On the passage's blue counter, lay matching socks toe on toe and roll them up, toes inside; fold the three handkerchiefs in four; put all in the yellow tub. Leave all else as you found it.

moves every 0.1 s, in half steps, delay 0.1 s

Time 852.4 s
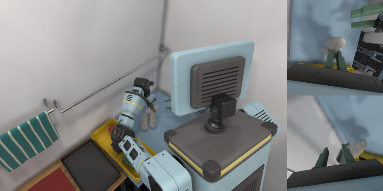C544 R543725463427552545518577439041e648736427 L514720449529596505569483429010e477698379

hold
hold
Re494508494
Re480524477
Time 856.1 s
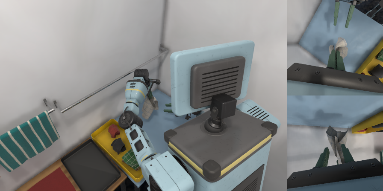C544 R542733461416539537465513407038e626754388 L516715467532594509462521410002e487682389

R500500500497502503500 L501498504503506501500
hold
hold
hold
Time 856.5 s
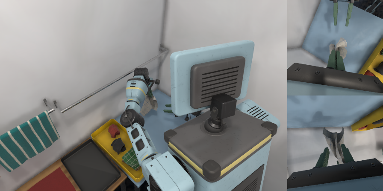C544 R542733461415537537463508408038e624754385 L516714469532594509455524414002e488680390

hold
hold
L497502499
hold
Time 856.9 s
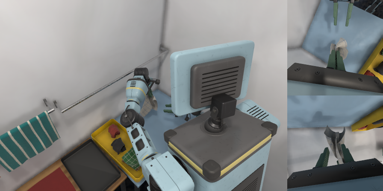C544 R542733461415537537463508408038e624754386 L516714469532594509456523414002e488680390

hold
hold
hold
hold
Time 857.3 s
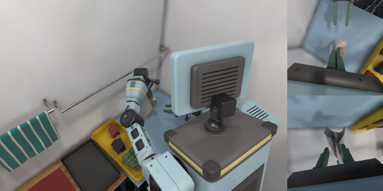C544 R542733461415537537463508407038e624754386 L515715469532594509456523413002e488680390

hold
hold
hold
hold
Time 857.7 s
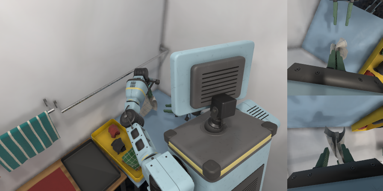C544 R542733461415537537463508407038e624754386 L515715469532594509456523413002e488680390

hold
hold
hold
hold
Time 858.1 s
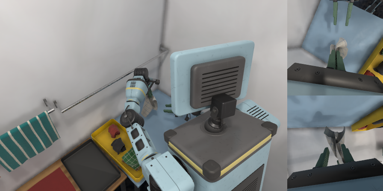C544 R542733461415537537463508407038e624754386 L515715469532594509456523413002e488680390

hold
hold
hold
hold
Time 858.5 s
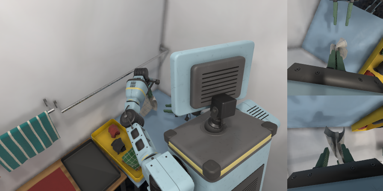C544 R542733461415537537463508407038e624754386 L515715469532594509456523413002e488680390

hold
hold
hold
hold
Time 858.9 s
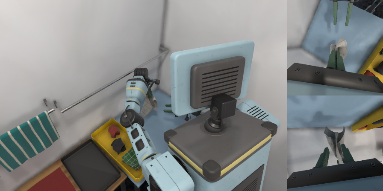C544 R542733461415537537463508407038e624754386 L515715469532594509456523413002e488680390

hold
hold
hold
hold
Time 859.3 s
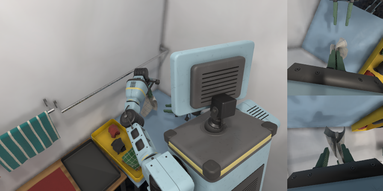C544 R542733461415537537463508407038e624754386 L515715469532594509456523413002e488680390

hold
hold
hold
hold
R490506501498502501495
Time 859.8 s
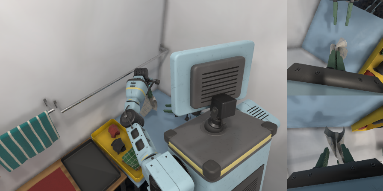C544 R542733461415537537463508407038e624754386 L515715469532594509456523413002e488680390

R479512501
R475514502498502501497
R476512504496502501495
R475512502496502501500
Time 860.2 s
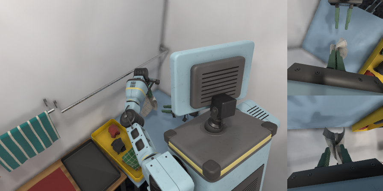C544 R538736461415538538461506408028e622754385 L515715469532594509456523413002e488680390

R478512503499504503500
R479512505499504503500
R479510505496502501500
R479510507
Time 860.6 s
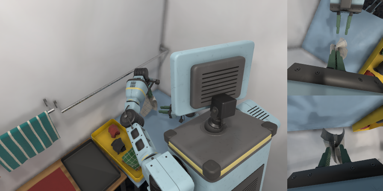C544 R533738462416537539459504409028e618754384 L515715469532594509456523413002e488680390

R481510506500500500497
R481510506500500500500
R481508506
R482508508
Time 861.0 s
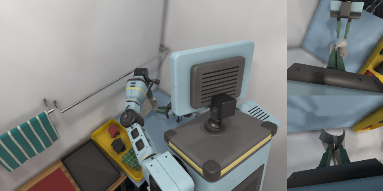C544 R529741464416537539459503409025e616754385 L515715469532594509456523413002e488680390

R482508510
R482506510
R484506510
R491504505
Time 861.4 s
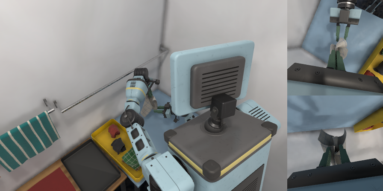C544 R525742465416537539459503409025e613753387 L515715469532594509456523413002e488680390

hold
R500500500
hold
R500500500500500500494
hold
R500500500500500500494
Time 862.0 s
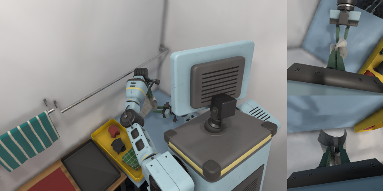C544 R524742466416537539459503409019e612753387 L515715469532594509456523413002e488680390

hold
R500500500500500500495
hold
R500500500500500500497
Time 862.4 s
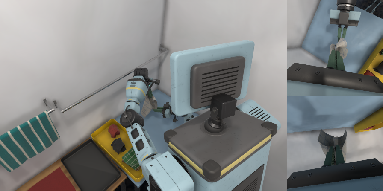C544 R524742466416537539459503409007e612753387 L515715469532594509456523413002e488680390

hold
hold
hold
R500500500500500500497
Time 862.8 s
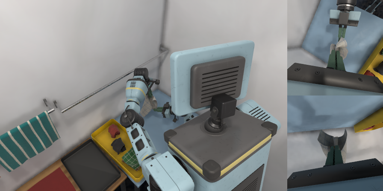C544 R524742466416537539459503409002e612753387 L515715469532594509456523413002e488680390

hold
hold
R500500500500500500504
hold
hold
L500500500500500500511
L500498500
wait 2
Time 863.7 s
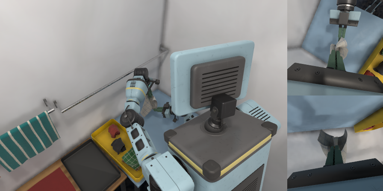C544 R524742466416537539459503409002e612753387 L515714469532594509456523413002e488680390

hold
hold
L500500500500502500513
hold
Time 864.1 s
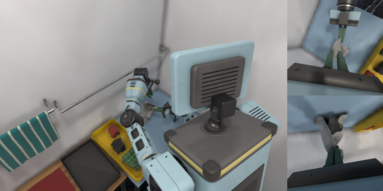C544 R524742466416537539459503409002e612753387 L515714469532594509456523413013e488680390

L500498500
L498496494503492495500
L496494487504482488500
R501494504508496493500 L490492476506478485500
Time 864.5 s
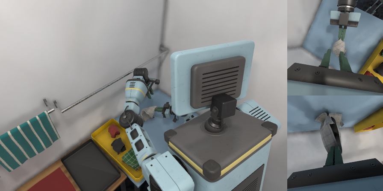C544 R524742466416537539459503409002e612753387 L515714468534593511459525412026e487681389

R503488508519492487500e506498523 L487488468506478485503
R503484509524488483500e508496531 L486488458506478485500
R503484509526488483500 L483488451506478485500
R501480510526488483500 L480486448506478485500e441536444
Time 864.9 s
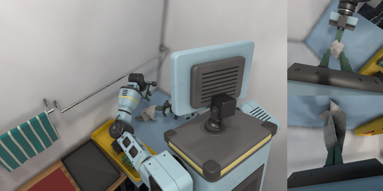C544 R525740468417540539466519408002e613752391 L512711461541589522477533408029e475690381

R501482508526488483500 L483488449506480485500
R501480508525488481500 L486488452506480485500
R500480506525488481500 L489490455506478485500
R500478506524488483500 L492492465506478485500
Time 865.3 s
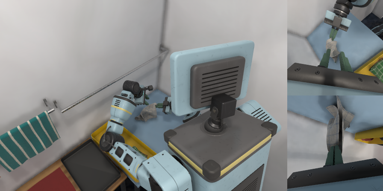C544 R525736469419543539477537410002e616751400 L509709451545584532494538408029e464698369

R500478506524486483500 L497496473506480485500
R500478506526486483500 L502498482506478485500
R498478507526488483500 L507500489508476485503
R498476507526488483500 L508502493507474483500
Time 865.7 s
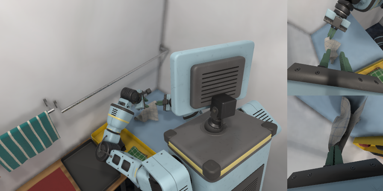C544 R525731471421547540493558419002e618748408 L508707445547576545516543411029e459705360

R497474505524488483500 L508502493507474483500
R497474505524488483500 L506502494507476483500
R497476505526488483500 L506504494507476483500
R497476503522488484500 L506504494508474485500
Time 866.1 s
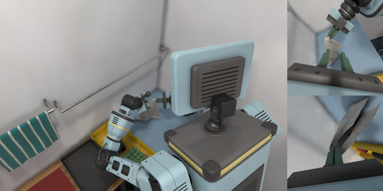C544 R524725472424549542508572431002e619745416 L510708443547567557538544418032e459712353

R495474504516490486500e489482529 L508506493508474485500
R495472504513490487500 L508506493507474483500
R492472503511490488500 L506508494507476483500
R494470502513490487500 L506508494508476485500
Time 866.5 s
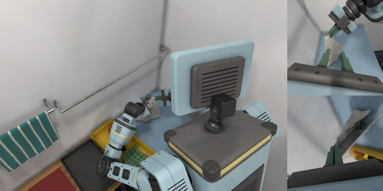C544 R523719473426552543521578441002e618741423 L511709442542559570558542430032e460719347

R494470502513490489500 L506510494508474485500
R492468501513490489500 L506510494507474483500
R492470501513490487500 L506510494507474483500
R492468501513490487500 L507512496508474485500
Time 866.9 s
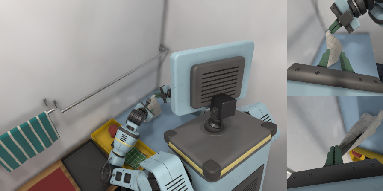C544 R521714473427554542530581449002e616736430 L513711440535551578572538443032e464727341

R491466499513490489500 L505512496508474485500
R489466498513490489500 L505514496507474483500
R489466499513490487500 L505516496507474483503
R489464498511490488500 L504516494508476485500
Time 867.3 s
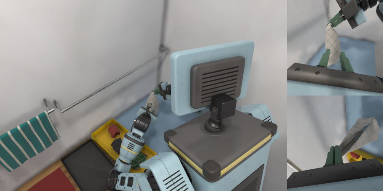C544 R519706473429556543542582461002e613729436 L514714439523542588588530462032e471735336

R489464498511490490500 L503516495508474485500
R486464496513490489500 L503518497508474485500
R486462496513490487500 L504520499507474483500
R486460496513490487500 L503522497507474483500
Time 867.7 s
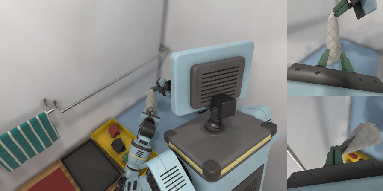C544 R516698472431559543552581472002e608722441 L515718438511535593596521481035e483744331

R486462496513490489500 L503522497509474484500
R486462496513490489500 L504524499508474485500
R485458494513490487500 L502524499508474485500
R483458493513490487500e470460510 L500526500507474483500
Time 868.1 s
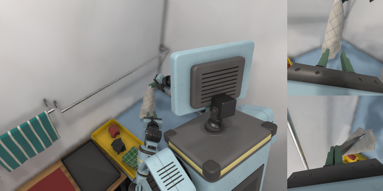C544 R513689471433561543560578484002e604713446 L515723438496529596600510501035e498751326

R483460493513490489500 L500528500507476483500
R490472495508494493500 L500518500505484490500
R497490499503498497500
L500500500500498500500
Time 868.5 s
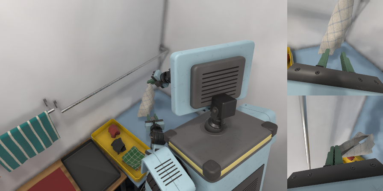C544 R511682470435562544566574492002e598706448 L515727438485526595599500515035e512754321

hold
hold
hold
L500500500
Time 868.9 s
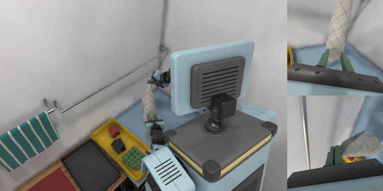C544 R511683470435562544566575493002e598705448 L515727437485526595599500516035e513754321

hold
hold
hold
hold
